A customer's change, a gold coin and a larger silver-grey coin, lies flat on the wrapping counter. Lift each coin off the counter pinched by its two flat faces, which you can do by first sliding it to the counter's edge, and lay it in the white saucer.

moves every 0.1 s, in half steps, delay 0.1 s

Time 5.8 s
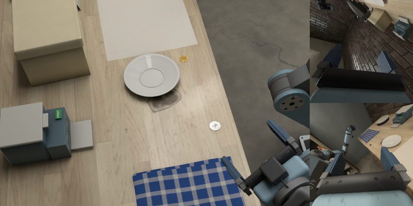C553 R535659507480507402411540521094e589735594 L530675355452507588420538453094e635727327

hold
L501498502
L498494507503500501500
L494486515505500502500e499496496
L491478524510500503500e501490489
L488472534515500506500e499488490
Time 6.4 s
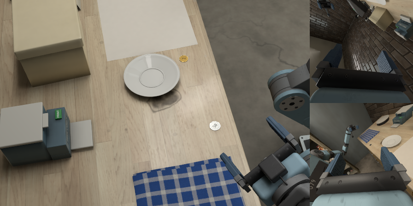C553 R535659507480507402411540521094e589735594 L530674357452505588420539454094e635726327

L487464543519498506500e499488490
L487460549522498503500e497484486
L489458555526498502500e497482484
L488456557530498500500e497480484
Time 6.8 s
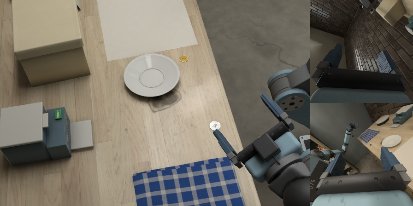C553 R535659507480507402411540521094e589735594 L527666366451491587419542459094e634723324

L488460557533496497500e496478482
L487466555535494490500e500476481
L489474553537492485500e500474481
L487484549538490481500e500472481
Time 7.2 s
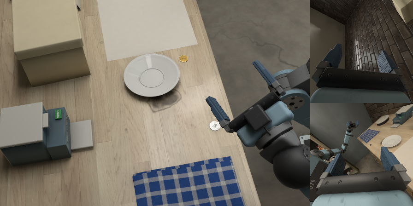C553 R535659507480507402411540521094e588735594 L524657379448472581422554468094e633718320

L486500545538488474500e500472481
L484514539536484469500e501470478
L486532532532482464500e502470480
L488546525528482459500
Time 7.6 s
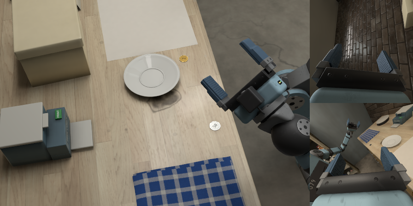C553 R535659507480507402411540521094e589735594 L521657390434462565437575480094e633712316

L492562520525480455500
L499574515520478453500e505472483
L506584511515476452500e505472483
L513590506511476452500e505472483
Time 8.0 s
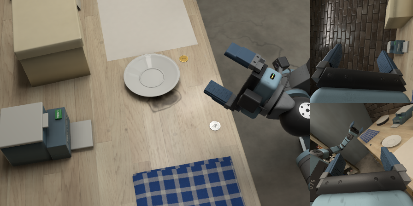C553 R535659507480507402411540521094e589735594 L519670394415477547469594490094e635705312

L520588502505478454500
L527586499502480457500
L530580496501482460500e506478487
L532572495498484465500e502476489
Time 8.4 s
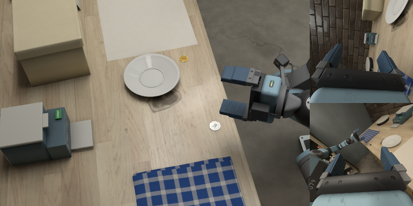C553 R535659507480507402411540521094e588735594 L524690395405507531505600493094e636700309

L530560494496486470500e503482490
L526546495498490475500e502488495
L520532495499494484500e502490495
L512520498499496490500
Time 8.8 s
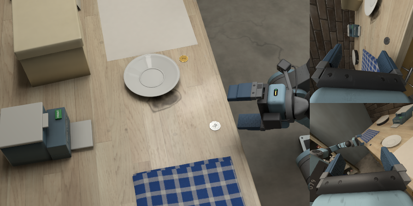C553 R535659507480507402411540521094e589735594 L531703394407530521529595493094e637697307

L504508499
hold
hold
L496502501500496487460
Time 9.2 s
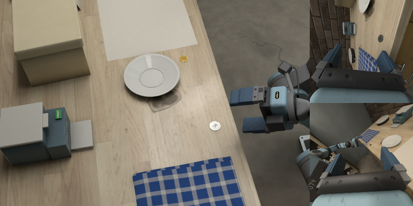C553 R535659507480507402411540521094e588735594 L532706393408534519533594493094e637696307

L490506501500494475460
L484510503498492471460
L482512504499490466460
L479512505498490465460
